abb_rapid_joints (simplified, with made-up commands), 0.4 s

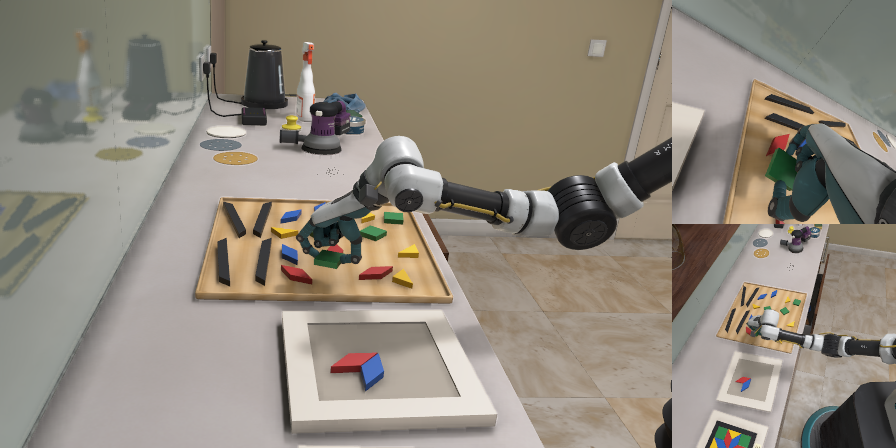R joints 31 28 71 5 -71 32, 558 -511 48, 0 0 -100, 77 -64 0, 24, tips 16 20 106, 17 74 107, 6 44 64, -10 41 57, -22 41 52. Torso joints 447. Base. Camera 925 450 548, -34 -86 -38, -94 34 6
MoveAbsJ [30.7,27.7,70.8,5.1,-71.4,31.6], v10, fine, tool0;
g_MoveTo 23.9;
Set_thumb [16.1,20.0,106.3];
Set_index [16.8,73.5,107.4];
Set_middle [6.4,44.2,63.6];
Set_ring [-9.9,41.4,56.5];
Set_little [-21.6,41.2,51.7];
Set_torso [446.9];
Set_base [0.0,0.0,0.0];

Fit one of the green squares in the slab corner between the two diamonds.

MoveAbsJ [34.3,17.1,73.6,0.3,-78.2,25.0], v300, fine, tool0;
g_MoveTo 8.9;
Set_thumb [16.4,24.1,105.2];
Set_index [17.4,68.8,106.3];
Set_middle [6.4,44.4,63.2];
Set_ring [-9.9,43.4,55.5];
Set_little [-21.6,42.2,50.7];
Set_base [-0.1,-0.2,0.0];
